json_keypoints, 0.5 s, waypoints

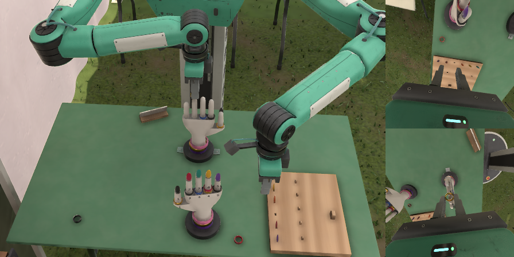R 428 55 252, -1 0 -100, -100 -8 1, 22. L 679 266 198, 0 1 -100, -100 -9 0, 31. Base. Camera 1388 207 1094, -69 -12 -71, -16 99 -1
{"right": {"points": [429.5, 54.1, 372.5, 449.2, 56.3, 252.3, 407.8, 52.9, 252.6]}, "left": {"points": [679.4, 265.2, 317.6, 653.7, 264.1, 197.7, 704.4, 268.6, 197.6]}, "base": [0.0, 0.0, 0.000]}

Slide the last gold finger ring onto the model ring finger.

{"right": {"points": [429.4, 53.5, 364.5, 447.4, 55.9, 244.4, 409.9, 52.8, 244.7]}, "left": {"points": [679.4, 264.3, 317.9, 653.7, 263.4, 197.9, 704.5, 267.9, 197.8]}, "base": [0.1, -0.2, 0.000]}
